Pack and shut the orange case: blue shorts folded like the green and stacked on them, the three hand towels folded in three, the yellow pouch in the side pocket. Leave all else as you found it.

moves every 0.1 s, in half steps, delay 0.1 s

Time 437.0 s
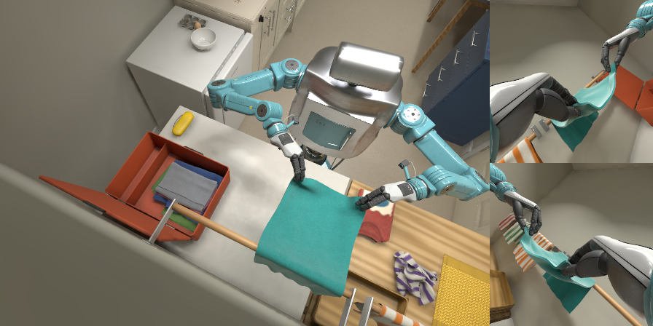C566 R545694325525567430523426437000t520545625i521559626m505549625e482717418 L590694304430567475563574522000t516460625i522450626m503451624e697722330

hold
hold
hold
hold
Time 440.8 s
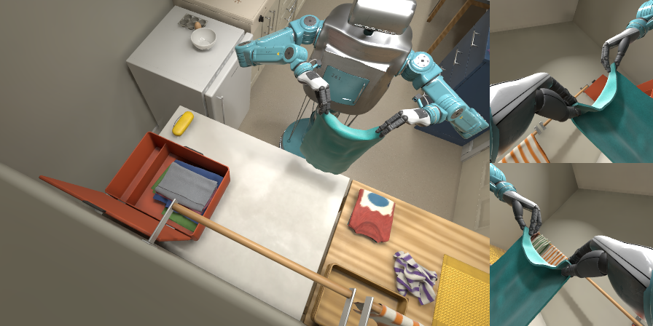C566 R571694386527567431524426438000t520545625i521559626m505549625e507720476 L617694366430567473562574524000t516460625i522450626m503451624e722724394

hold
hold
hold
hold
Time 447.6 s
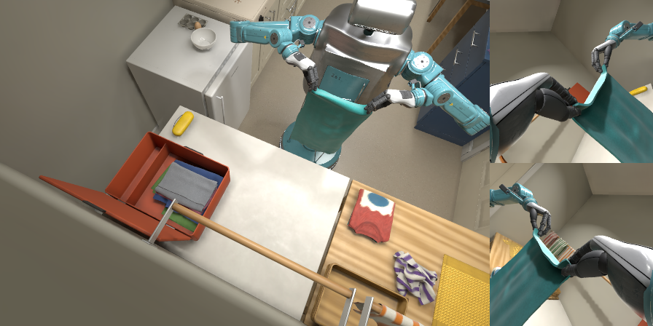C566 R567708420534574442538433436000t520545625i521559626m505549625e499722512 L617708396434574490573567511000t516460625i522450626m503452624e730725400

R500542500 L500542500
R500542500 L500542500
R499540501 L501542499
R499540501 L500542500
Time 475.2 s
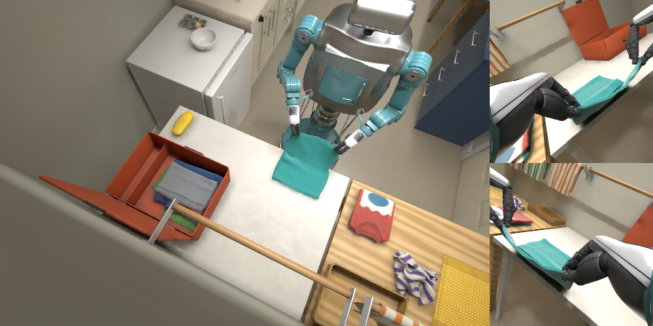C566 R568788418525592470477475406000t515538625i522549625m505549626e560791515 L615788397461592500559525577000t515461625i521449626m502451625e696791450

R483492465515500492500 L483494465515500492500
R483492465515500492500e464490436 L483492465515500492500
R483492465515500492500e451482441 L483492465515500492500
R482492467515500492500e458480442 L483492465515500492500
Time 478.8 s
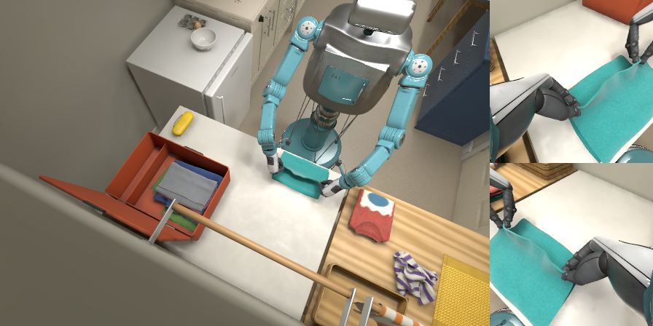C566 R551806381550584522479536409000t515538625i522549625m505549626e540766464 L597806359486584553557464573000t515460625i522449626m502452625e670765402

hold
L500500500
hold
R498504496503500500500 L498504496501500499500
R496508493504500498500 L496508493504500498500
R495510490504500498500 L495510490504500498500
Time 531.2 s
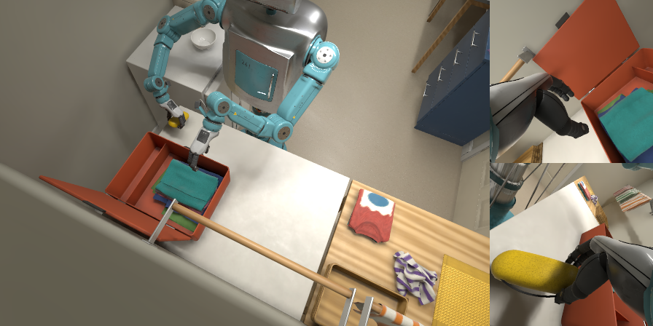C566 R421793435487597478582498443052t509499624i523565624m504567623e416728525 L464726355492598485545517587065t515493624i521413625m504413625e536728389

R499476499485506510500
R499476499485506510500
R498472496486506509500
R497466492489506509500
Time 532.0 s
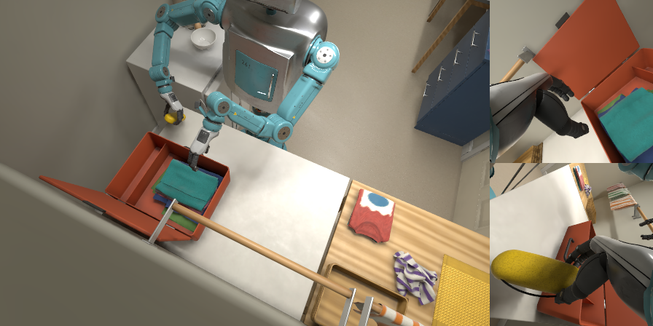C566 R419780432471588463577498436052t509499624i523565624m504567623e415721533 L464726355492598485545517587065t515493624i521413625m504413625e536728389

R494466489490504507500
R495468490492506509500
R498478493495504506500
hold
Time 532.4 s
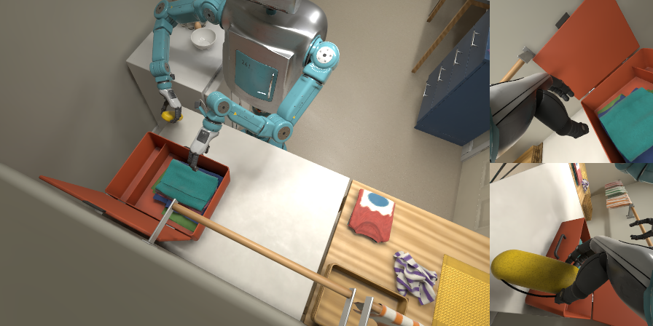C566 R417773430465584458574498433052t509499624i523565624m504567623e415718534 L464726355492598485545517587065t515493624i521413625m504413625e536728389

hold
hold
R493480488
R486458476
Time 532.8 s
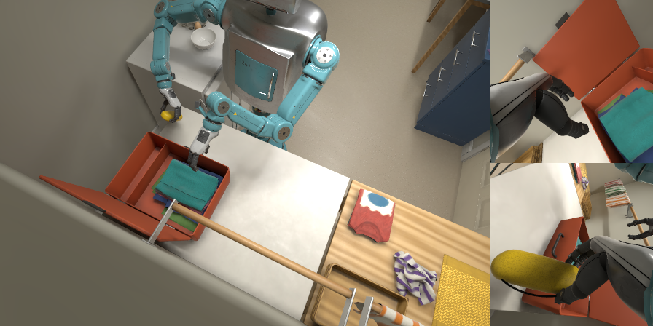C566 R417771429465584458575498433052t509499624i523565624m504567623e414718533 L464726355492598485545518587065t515493624i521413625m504413625e536728389

R483448468
R483448468
R483446468
R482448467
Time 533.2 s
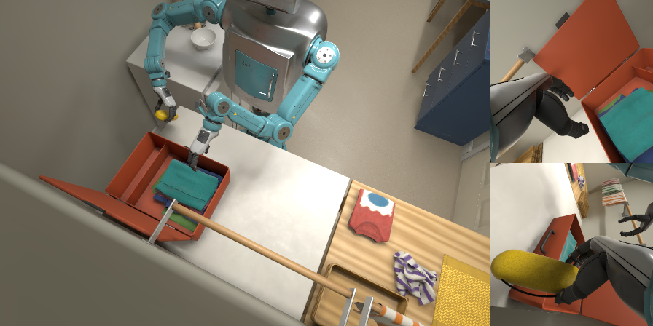C566 R413760422465584458575498433052t509499624i523565624m504567623e412719528 L464726355492598485545518587065t515493624i521413625m504413625e536728389

R480460462
R477472457
R477476454
R477476454
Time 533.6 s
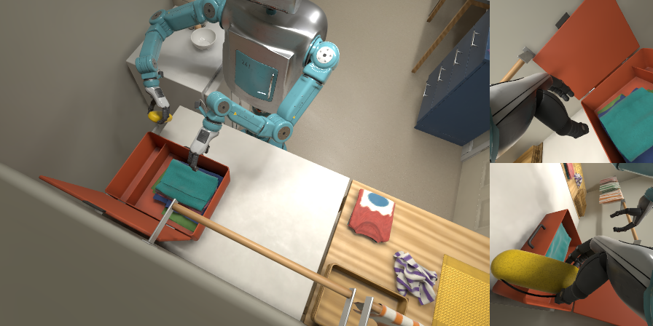C566 R409753414465584458575498433052t509499624i523565624m504567623e410722518 L464726355492598485545518587065t515493624i521413625m504413625e536728389

R477476454
R479478453
R476486450
R474496449
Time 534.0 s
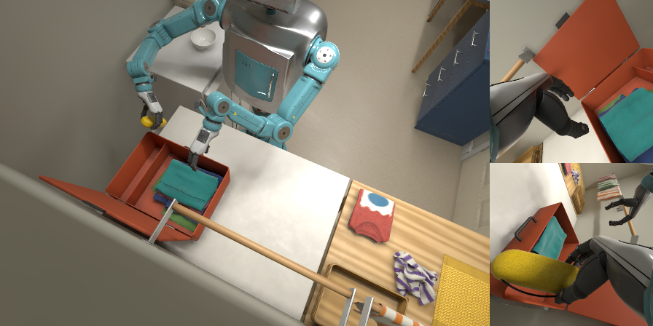C566 R404749404465584458575498433052t509499624i523565624m504567623e410724506 L464726355492598484545518587065t515493624i521413625m504413625e536728389

R473500447
R474500446
R474500446
R474500446
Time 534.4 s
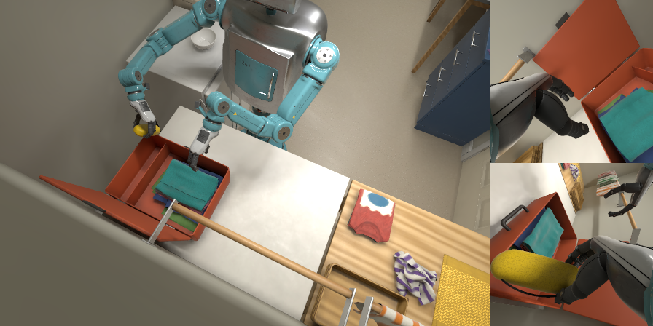C566 R399750392465584458575498434052t509499624i523565624m504567623e410724494 L464726355492598484545518587065t515493624i521413625m504413625e536728389

R474500446
R476500447
R476502447
R476500450
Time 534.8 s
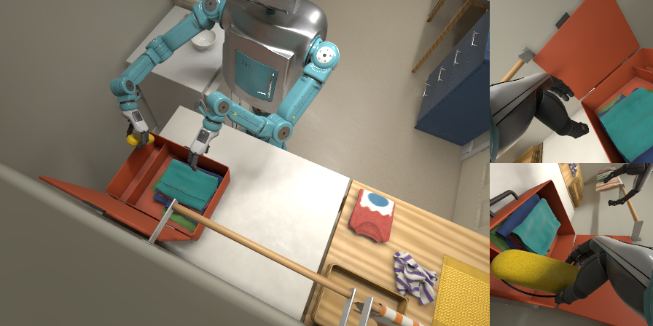C566 R393750381465584458575498434052t509499624i523565624m504567623e412722481 L464726355492598484545518587065t515493624i521413625m504413625e536728389

R485500469
R494500489
hold
hold
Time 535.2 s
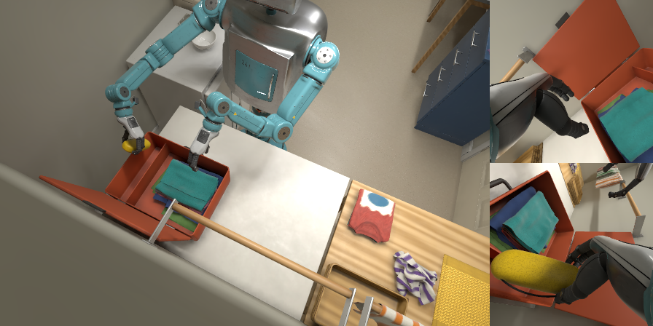C566 R391750377465584458575498433052t509499624i523565624m504567623e413721476 L464726355492598485545518587065t515493624i521413625m504413625e536728389

hold
R499500501
R497498506500502500500 B500500502
R493498510 B500500505
R489500515500504500500 B500500507
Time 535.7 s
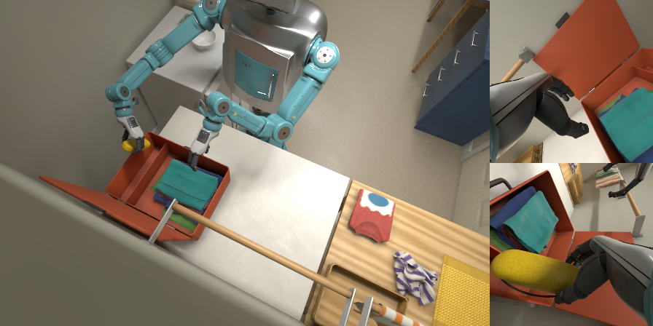C566 R391750377465584458574498433052t509499624i523565624m504567623e413721476 L464726355492598485545517588065t515493624i521413625m504413625e537728389

R488500519500504500500 B500500509
R484500523500504500500 B500500511
R481500529500506500500 B500500513
R478500532500506500500 B500500515
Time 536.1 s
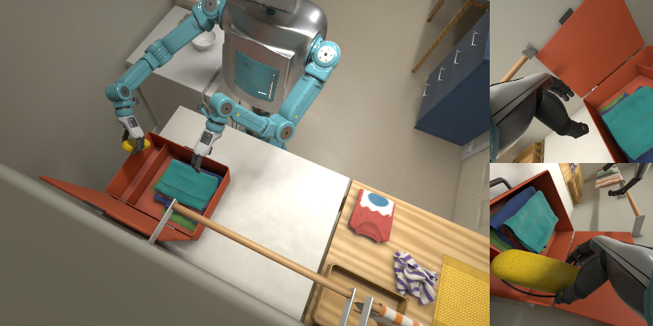C566 R391750377465584458574498433052t509499624i523565624m504567623e411722477 L468726353492598484542517589065t515493624i521413625m504413625e540728389

R476498535500508500500 B500500517
R474500536501508499500 B500500519
R473498541500508500500 B500500520
R470500543500508500500 B500500521
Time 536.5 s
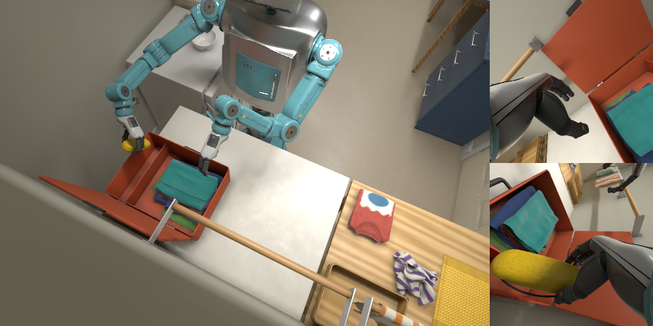C566 R391750377465584458574498433052t509499624i523565624m504567623e409722477 L475726349493598484538517591065t515493624i521413625m504413625e545728390

R468500546500510500500 B500500522
R466500548500510500500 B500500523
R468500549501510501500 B500500523
R468498549500510500500 B500500523
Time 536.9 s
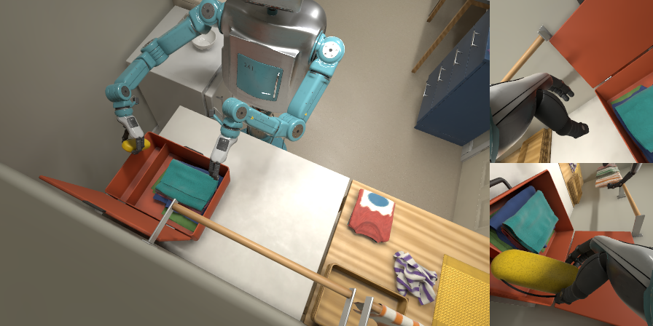C566 R391750377464583458574498433052t509499624i523565624m504567623e406721479 L484726346494598484531517593065t515493624i521413625m504413625e551728391

R468500549501510499500 B500500523
R466500548501510499500 B500500524
R466500548500510500500 B500500523
R468498546500510500500 B500500522
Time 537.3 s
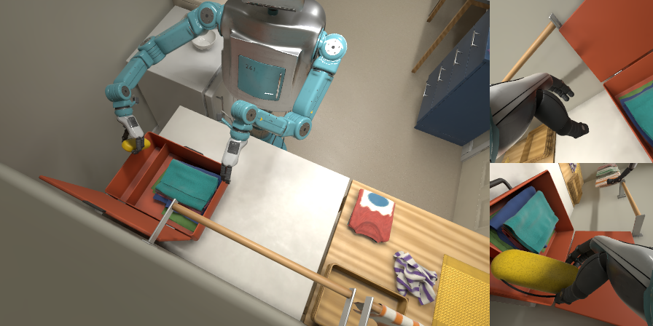C566 R391750377465584458574498433052t509499624i523565624m504567623e404720480 L493726343495598483525517595065t515493624i521413625m504413625e557728392

R469498545500508500500 B500500522
R472500542500508500500 B500500521
R474500539500508500500 B500500519
R474500536501508501500 B500500517
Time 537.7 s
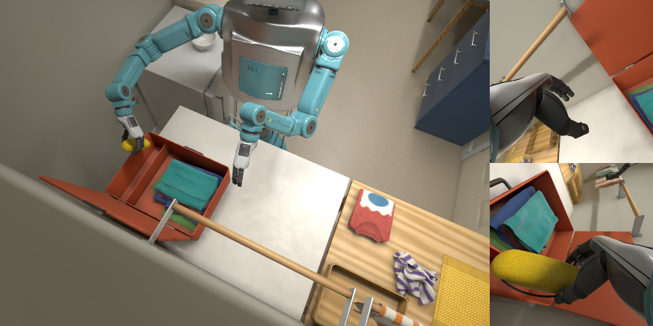C566 R391750377465584458574498433052t509499624i523565624m504567623e401717481 L502726341496598483518517597065t515493624i521413625m504413625e562728394

R477500533501506501500 B500500516
R480500530500506500500 B500500514
R482500525500506500500 B500500512
R485500522 B500500510
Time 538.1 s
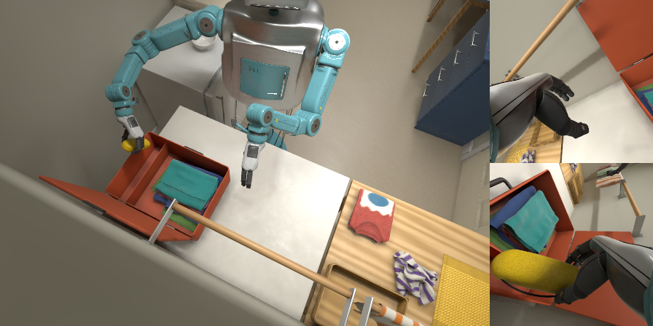C566 R391750378464584458574498433052t509499624i523565624m504567623e400713482 L508726340497598483514517597065t515493624i521413625m504413625e566728396

R488500516500502500500 B500500508
R492500512501502499500 B500500506
R496498507 B500500504
R497498503500502500500
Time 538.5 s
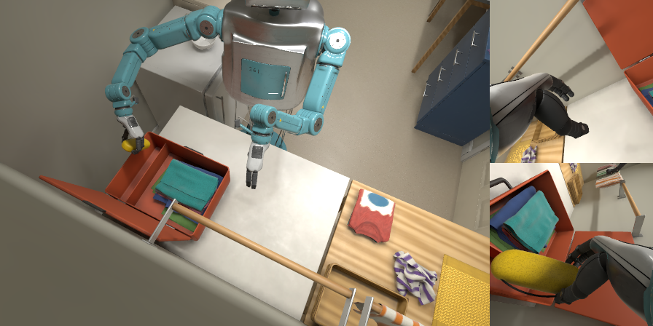C566 R391750377465584458574498433052t509499624i523565624m504567623e399712482 L511726339498598483512517598065t515493624i521413625m504413625e567728396

R499500501
hold
hold
R499516499
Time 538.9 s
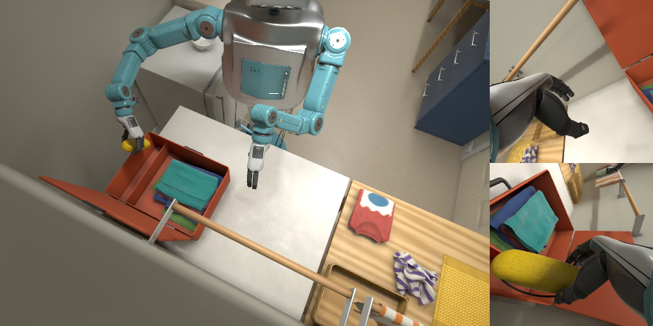C566 R391750378465584458574498433052t509499624i523565624m504567623e399711482 L512726339498598483512517598065t515493624i521413625m504413625e567728396

R494532497
R494542497
R494540497
R494540497
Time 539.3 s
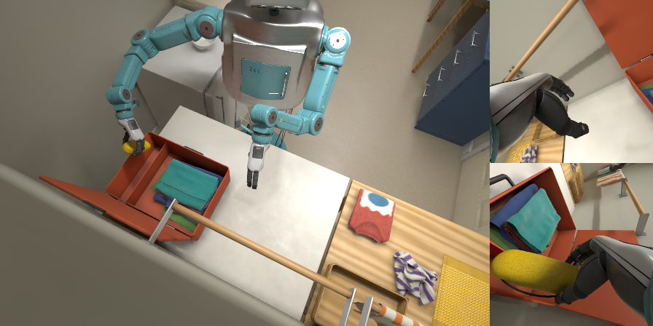C566 R390756377465584458574498433052t509499624i523565624m504567623e400715481 L512726339498598483512517598065t515493624i521413625m504413625e567728396

R494540497
R497536497
R499534499
R500532497
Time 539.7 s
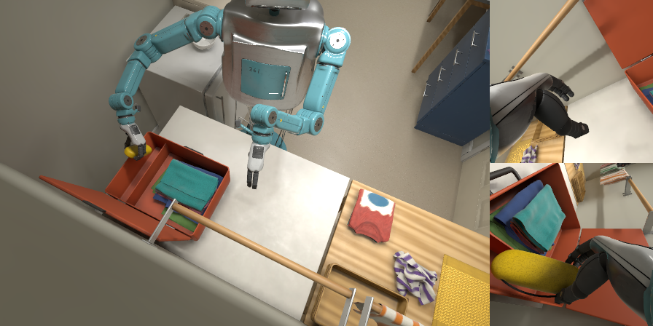C566 R389764376465584458574498433052t509499624i523565624m504567623e402719480 L512726339498598483512517598065t515493624i521413625m504413625e567728396

R500532497
R500530497
R501530499
R501530499
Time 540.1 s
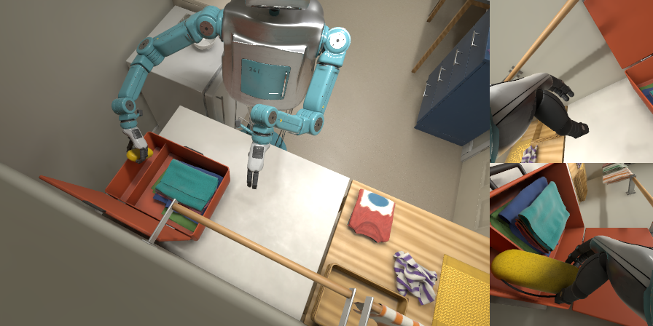C566 R389771376465584458574498433052t509499624i523565624m504567623e404723478 L512726339498598483512517598065t515493624i521413625m504413625e567728396

R503530500
R504528498
R503526500
R501516499
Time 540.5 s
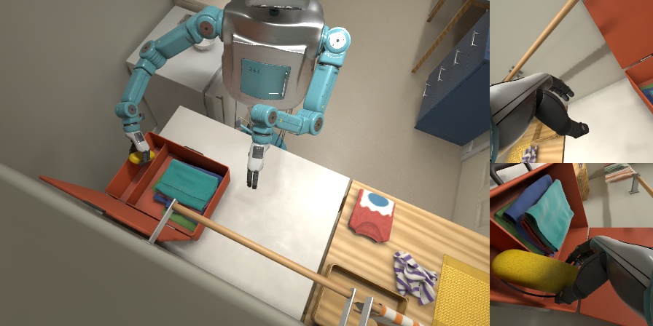C566 R389777376465584458574498433052t509499624i523565624m504567623e406726477 L512726339498598483512517598065t515493624i521413625m504413625e567728396

R500506500
hold
hold
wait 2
R500498500
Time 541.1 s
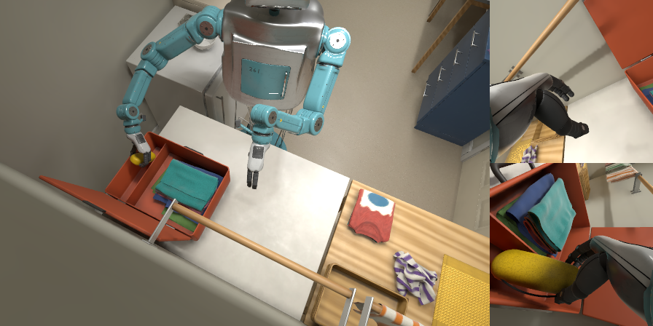C566 R389779376465584458574498433052t509499624i523565624m504567623e406726477 L512726339498598483512517598065t515493624i521413625m504413625e567728396

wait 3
R500508500
R500518500
R500524500
R500524500
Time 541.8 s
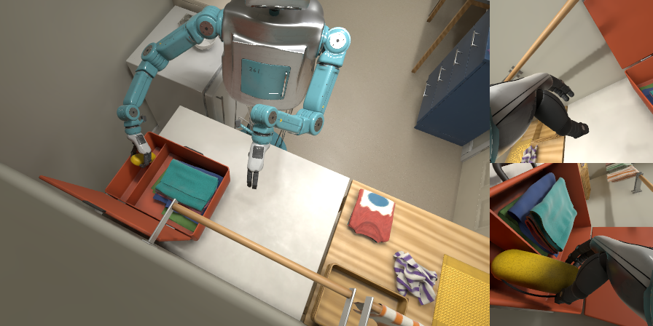C566 R389782376465584458574498433052t509499624i523565624m504567623e407728476 L512726339498598483512517598065t515493624i521413625m504413625e567728396

R500524500
R500522500
R500522500
R500522500
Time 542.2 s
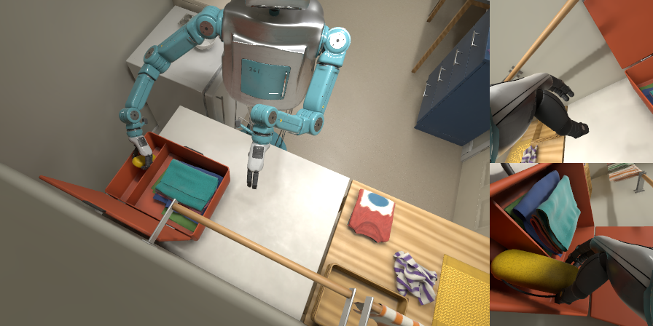C566 R389786375465584458574498433052t509499624i523565624m504567623e409730475 L512726339498598483512517598065t515493624i521413625m504413625e567728396

R500524500
R500522500
R500514500
hold
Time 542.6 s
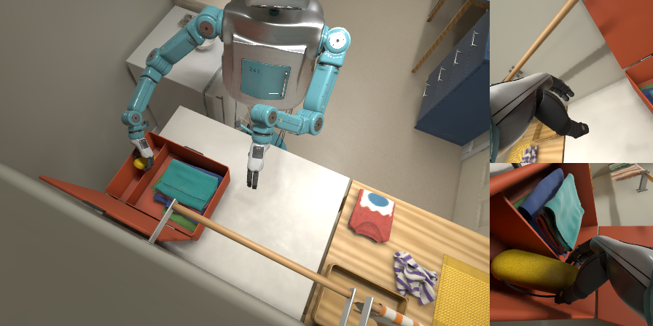C566 R389791375465584458574498433052t509499624i523565624m504567623e410732474 L512726339498598483512517598065t515493624i521413625m504413625e567728396

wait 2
R500502500
R500504500
R500506500
R500506500
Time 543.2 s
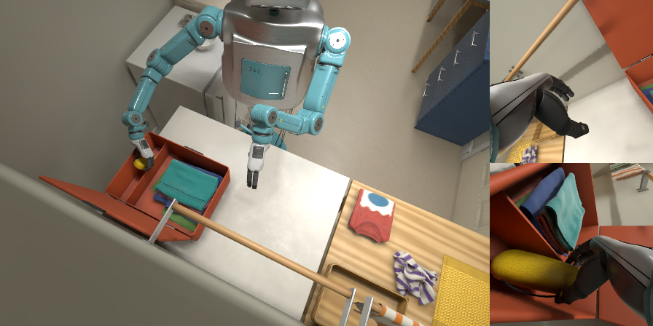C566 R389791375465584458574498433052t509499624i523565624m504567623e411733474 L512726339498598483512517598065t515493624i521413625m504413625e567728396

hold
hold
Rt509501500i500505499m500505499
Rt514500500i500507499m500508499
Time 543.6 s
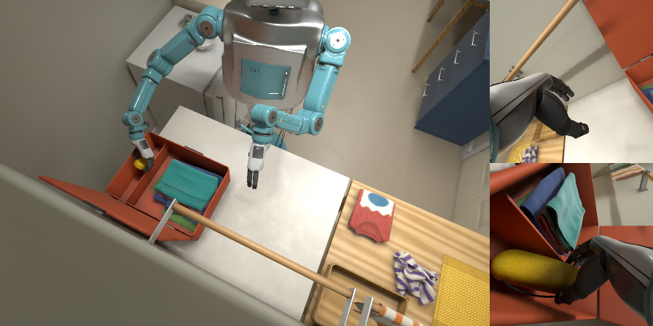C566 R389792375465584458574497433053t510498624i523565623m504567623e411733474 L512726339498598483512518598065t515493624i521413625m504413625e567728396

Rt514501500i499507499m501507498
Rt513503500i499507498m501509499
R503502500t507504500i500509499m500507500
Rt497505501i501510500m499504501
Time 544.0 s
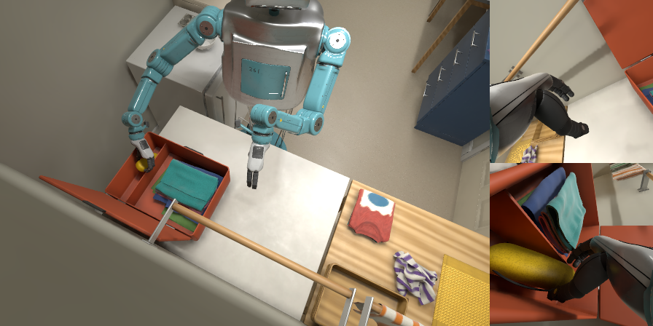C566 R389792375465584458574498433062t526500624i522575621m505578621e411733474 L512726339498598483511517598065t515493624i521413625m504413625e567728396

Rt491502501i500502502m499500503
Rt491500500i499496502m500498503
Rt494499500i498494502
Ri499497502
